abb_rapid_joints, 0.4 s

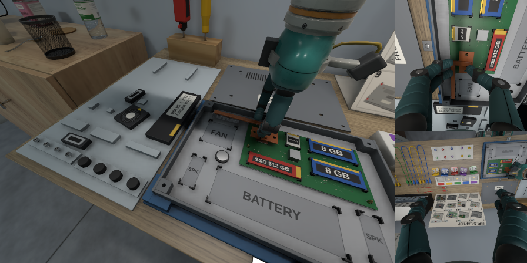R joints 150 92 -101 89 -61 115 119, 398 -388 484, 0 0 -100, 0 100 0, 126, tips 0 -75 146, 12 74 147, -12 74 147. L joints 96 31 -89 100 -99 74 -90, 398 -16 45, 0 0 -100, -100 1 0, 24, tips 0 18 145, 12 -22 147, -12 -23 147. Torso joints 453. Base. Head 22 49. Camera 179 29 236, 61 24 -75, 37 -93 0
T_ROB_R: MoveAbsJ [149.8,92.2,-101.2,89.2,-60.9,115.1,119.3], vmax, fine, tool0;
T_ROB_R: g_MoveTo 126.1;
T_ROB_R: Set_thumb [0.0,-74.9,145.6];
T_ROB_R: Set_index [11.5,73.6,146.7];
T_ROB_R: Set_middle [-11.5,73.6,146.7];
T_ROB_L: MoveAbsJ [96.3,30.5,-89.0,100.0,-98.6,74.0,-89.6], vmax, fine, tool0;
T_ROB_L: g_MoveTo 23.6;
T_ROB_L: Set_thumb [0.0,18.2,144.8];
T_ROB_L: Set_index [11.5,-22.5,147.4];
T_ROB_L: Set_middle [-11.5,-22.6,146.8];
Set_torso [453.3];
Set_base [0.0,0.0,0.0];
Set_head [21.7,48.8];

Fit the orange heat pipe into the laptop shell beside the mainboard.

T_ROB_R: MoveAbsJ [149.8,92.2,-101.2,89.1,-60.9,115.1,119.3], vmax, fine, tool0;
T_ROB_L: MoveAbsJ [96.6,30.9,-88.8,100.7,-98.5,74.4,-89.1], vmax, fine, tool0;
T_ROB_L: g_MoveTo 8.8;
T_ROB_L: Set_thumb [0.0,4.1,139.3];
T_ROB_L: Set_index [11.5,-8.4,143.0];
T_ROB_L: Set_middle [-11.5,-11.9,143.4];
Set_base [0.1,0.0,0.0];
